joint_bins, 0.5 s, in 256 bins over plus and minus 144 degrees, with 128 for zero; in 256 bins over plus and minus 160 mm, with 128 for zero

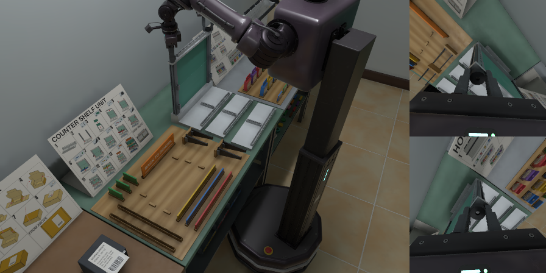R joints 101 7 -116 40 -82 26 161, 649 -150 368, 0 0 -100, -62 -78 0, 29. L joints 119 18 -136 79 -59 34 -158, 582 165 367, 0 0 -100, 79 -61 0, 29. Torso joints 888. Base. Camera -410 1045 1137, 49 -54 -69, -74 -67 0

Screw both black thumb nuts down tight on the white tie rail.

128 128 128 128 128 128 128 101 128 128 128 128 128 128 128 102 128 128 128 128
